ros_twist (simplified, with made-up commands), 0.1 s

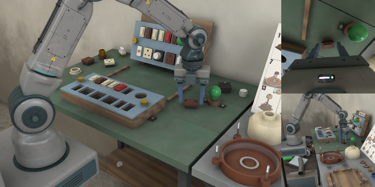R 503 -247 32, 0 0 -100, 43 -90 0, 59. Camera -325 -735 565, 67 58 -47, 64 -77 -4

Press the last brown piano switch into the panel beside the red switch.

twist: {linear: {x: 0.000, y: 0.000, z: 0.000}, angular: {x: 0.00, y: 0.00, z: 0.00}}
gripper: {position: 0.031}
